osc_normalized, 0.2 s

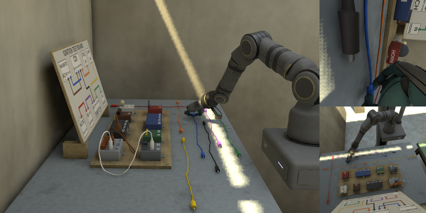R 363 -558 10, -1 -76 -65, 100 -2 0, 3, tips 15 27 90, 15 48 92, 6 37 53. Base. Camera 501 1036 470, 1 -97 -26, -100 -1 1

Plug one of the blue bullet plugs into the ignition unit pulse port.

[0.003, 0.003, 0.046, 0.000, 0.000, 0.000, 1.00, 0.000, 0.000, 0.000, 0.000, 0.000, 0.000, 0.000, 0.000, 0.000, 0.000, 0.000, 0.000]
